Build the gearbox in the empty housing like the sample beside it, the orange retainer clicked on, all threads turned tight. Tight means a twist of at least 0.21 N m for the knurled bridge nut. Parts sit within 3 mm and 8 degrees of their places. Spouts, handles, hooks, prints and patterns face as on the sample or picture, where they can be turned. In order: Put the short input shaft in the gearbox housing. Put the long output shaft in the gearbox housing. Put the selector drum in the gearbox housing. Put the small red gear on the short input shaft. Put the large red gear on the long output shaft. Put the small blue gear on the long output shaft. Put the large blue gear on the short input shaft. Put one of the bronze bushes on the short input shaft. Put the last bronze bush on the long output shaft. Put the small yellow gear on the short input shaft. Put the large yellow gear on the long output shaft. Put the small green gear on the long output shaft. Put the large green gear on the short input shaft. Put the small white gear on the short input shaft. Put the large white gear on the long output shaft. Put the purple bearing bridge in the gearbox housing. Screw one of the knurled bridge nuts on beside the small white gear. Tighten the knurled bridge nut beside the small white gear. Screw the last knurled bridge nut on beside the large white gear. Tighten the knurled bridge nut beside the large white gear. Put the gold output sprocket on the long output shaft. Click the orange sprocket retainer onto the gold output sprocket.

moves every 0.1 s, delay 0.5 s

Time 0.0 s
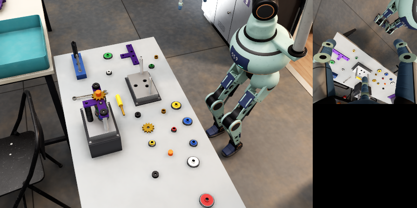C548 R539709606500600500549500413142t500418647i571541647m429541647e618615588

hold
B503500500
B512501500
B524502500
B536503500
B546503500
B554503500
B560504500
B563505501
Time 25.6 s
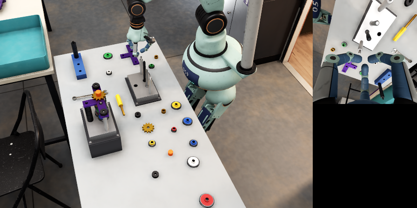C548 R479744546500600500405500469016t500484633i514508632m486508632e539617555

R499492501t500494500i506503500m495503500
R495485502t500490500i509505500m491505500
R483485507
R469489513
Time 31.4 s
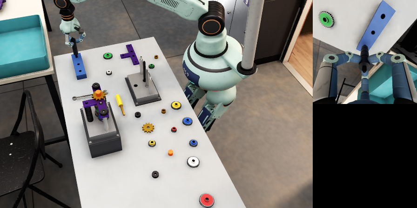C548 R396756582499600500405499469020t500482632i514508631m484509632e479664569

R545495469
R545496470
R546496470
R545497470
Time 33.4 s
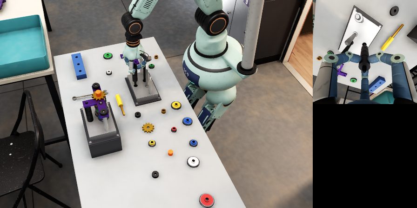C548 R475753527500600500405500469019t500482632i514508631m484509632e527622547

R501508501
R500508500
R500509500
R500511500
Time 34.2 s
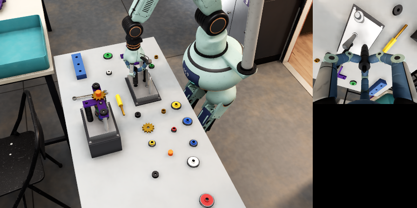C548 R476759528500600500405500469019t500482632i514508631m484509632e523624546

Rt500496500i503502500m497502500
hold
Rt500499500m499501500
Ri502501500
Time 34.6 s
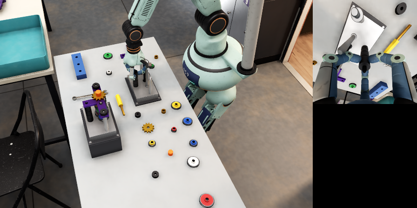C548 R475762528500600500405500469021t500481632i515508632m484510632e520626545

hold
hold
R500489500t500499500m499500500
R501477499i501501501
R505470495
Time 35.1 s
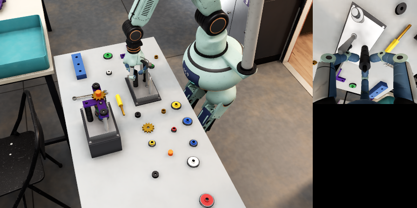C548 R476762528500600500405500469028t500478632i519510632m481511632e520626545

R509469488t500500501
R517476477
R525487466
R529498460
R530506459
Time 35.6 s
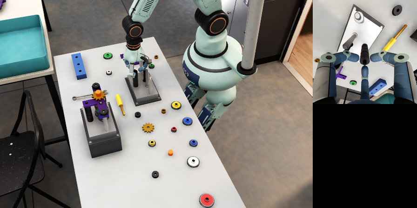C548 R477752526500600500405500469030t500477632i520511633m480511632e527622547

R530511460
R530514459
R530517458
R529519459
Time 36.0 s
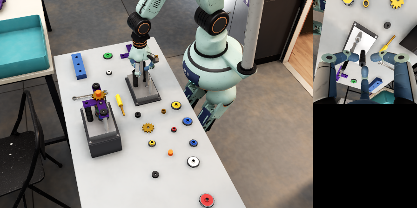C548 R486747514500600501405500469030t500477633i520511633m480511632e535620546

R528521461
R528523462
R528524462
R527525463
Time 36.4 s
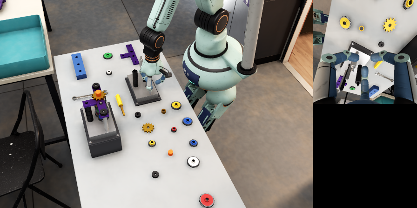C548 R499753496500600501405500469030t500477633i520511633m480511632e534622538

R524526466
R521527471
R514524482
R506518492
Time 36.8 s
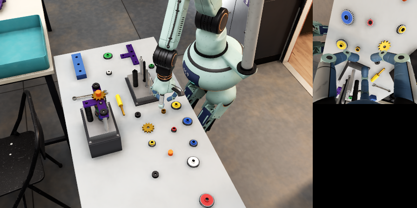C548 R512764477500600501405500469030t500477633i520511633m480511632e532628524

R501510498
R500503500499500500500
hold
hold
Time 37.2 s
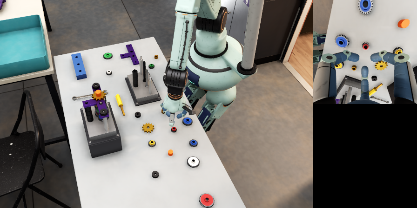C548 R520774467500600501405500469030t500477633i520511633m480511632e532636511

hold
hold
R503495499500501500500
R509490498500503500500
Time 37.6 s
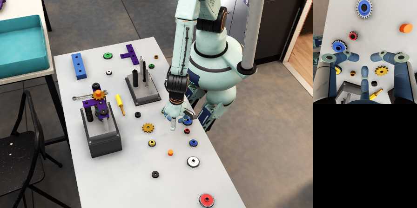C548 R520776467500600500405500469030t500477633i520511633m480511632e532637509

R522491497500506500500
R532495496500509500500
R534499495500510500500
R529503495500509500500
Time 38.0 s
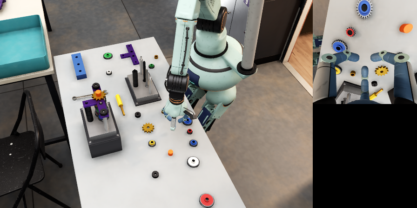C548 R520775466500600500405500470030t500477633i520511633m480511632e532637509

R518508497500506500500
R507511499
R502508500
hold
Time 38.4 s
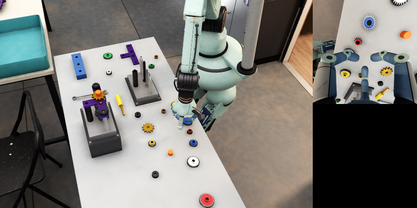C548 R532772465500600500402500481030t500477633i520512633m480511632e538635509

hold
R500508500
R500517500
R500523500
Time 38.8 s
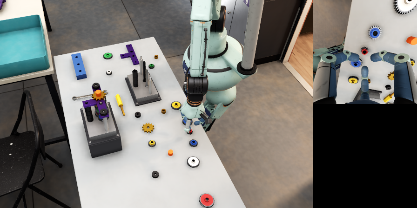C548 R537776464500600500401500486030t500477633i520512633m480511632e540637506

R500524499
R500520499
R500514500
R500507500
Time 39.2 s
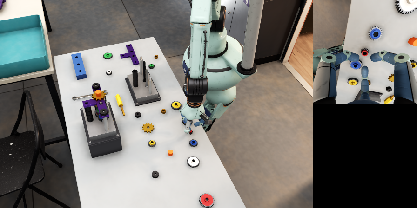C548 R537780464500600500401500486030t500477633i520512633m480511632e540639504

hold
hold
Rt500501499i498499499m501499499
R500501500t500504498i495497497m504498498
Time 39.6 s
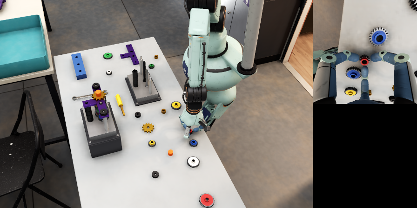C548 R537788464500600500401500486030t500477633i520512633m480511632e538645498

Rt500501499i499499499m501500500
Rt500503499i496498498m504498499
Rt500501501i499500501m501499501
Rt500501500i498499500m502499500
Rt500501501i500500502m500500501
Rt500501499i498499499m502499499
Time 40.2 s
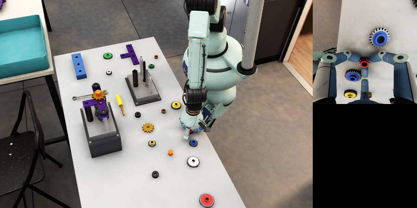C548 R537789464500600500401500486024t500480632i517510631m483510631e538645497

R500501500t500500501i501500501m500500501
R500504500
R500505500t500504501i497498501m503498501
hold
Rt500501501m503498501
Rt500499500i499499499m501499499
Rt500502498i496498497m504497497
Rt500505497i493496495m507496495
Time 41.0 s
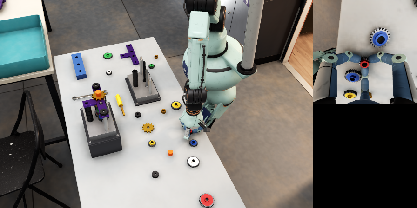C548 R537789464500600500401500486021t500481632i516509632m484509632e538646497

hold
Rt500504499
hold
hold
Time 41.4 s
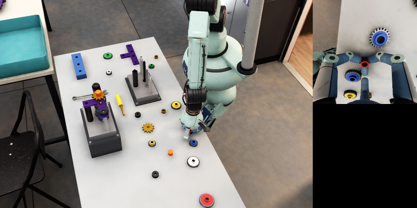C548 R537789464500600500401500486018t500483631i514508631m485508631e538646497

R500499500
R500494500
R499488501
R498481503i494497497
R494470508t500505497m506497497
R488462516500499500500
R482460525500498499500
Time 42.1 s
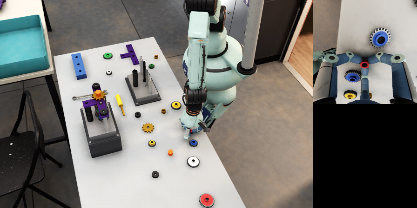C548 R537789464500600500401500486017t500483631i514508631m486508631e538645498

R478465530500497499500
R474468534501497500500
R472471536501497500500
R472475537501497500500
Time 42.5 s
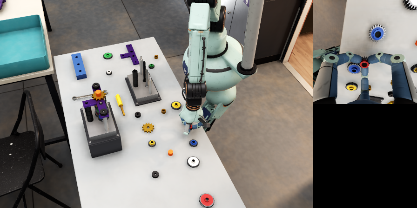C548 R534776467500600500401499485017t500483631i514508631m486508631e539636508

R471477538501497501500
R470479539501497501500
R469480540501497500500
R469483541501497500500
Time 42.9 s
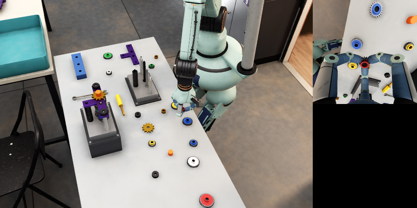C548 R525763479500600499402500482017t500484631i514508631m486508631e538625526

R468485541501497501500
R468488541501497501500
R469492541501497500500
R469498539501497500500
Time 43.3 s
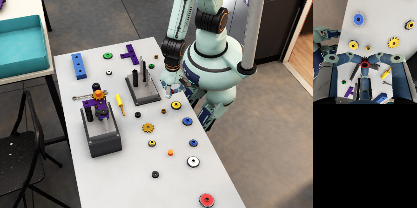C548 R513753496500600499403500477017t500484631i514508631m486508631e540619542

R472505534501497501500
R481512523
R490515512
R496510505501500500500
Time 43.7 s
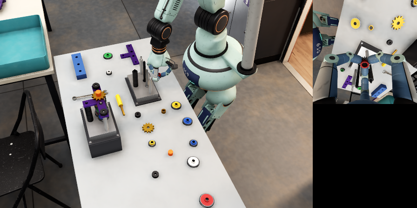C548 R499747514500600499404500473017t500484631i514508631m486508631e542617551

hold
R500501500
hold
R500501500
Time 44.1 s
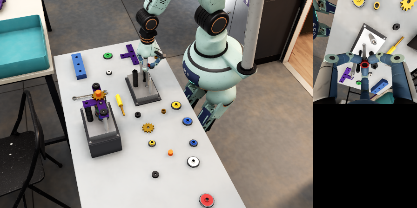C548 R490750527500600499405500469017t500484631i514508631m486508631e537618550

R500503500
R501507499
R501508499
R500509500
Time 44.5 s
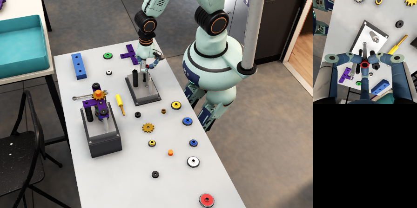C548 R489752527500600500405500469017t500484631i514508631m486508631e536618550

R500514500
R500520500
R499524500
R499525500
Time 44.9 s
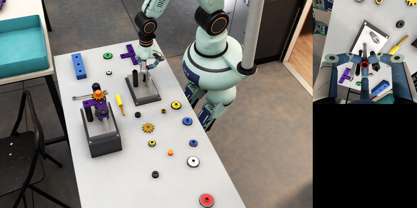C548 R489754527500600500405500469017t500484631i514508631m486508631e534619549

R500522500
R501516500t500503498i496497497m505497497
R500507500t500501499i498499499m502499499
R500502500t500499500i501501500m499501500
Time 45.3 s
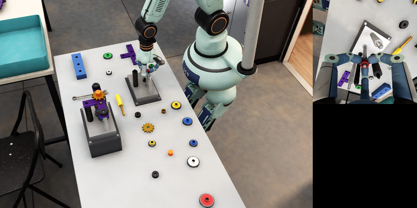C548 R489761527500600500405500469017t500484631i514508631m486508631e527622545

Rt500497500i503502500m497502500
Rt500497500
hold
Rt500498500i502501500m499501500
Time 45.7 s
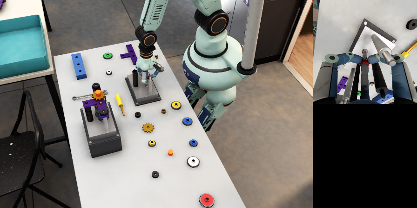C548 R489769527500600500405500469017t500483631i514508631m486508631e521626542

Rt500498501i502501501m499501501
Rm498501501
hold
hold
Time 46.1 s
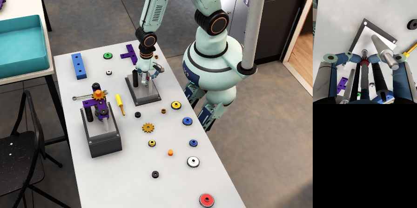C548 R489769527500600500405500469023t500480631i516510631m483510631e521626542

R500492500
R500482500
R501471500
R501464500
R500461500
R500462501
